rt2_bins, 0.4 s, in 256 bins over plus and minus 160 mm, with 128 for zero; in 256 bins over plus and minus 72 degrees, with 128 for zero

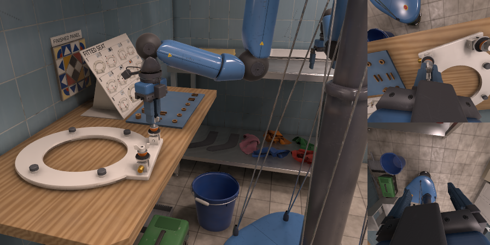R 270 -442 112, 0 0 -100, -57 -82 0, 94. L 227 507 107, 0 0 -100, -32 95 0, 16. Base. Camera -577 928 509, 75 -50 -42, -56 -83 -2

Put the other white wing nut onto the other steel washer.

0 128 128 128 128 128 128 0 128 126 125 128 128 128 255 128 128 128
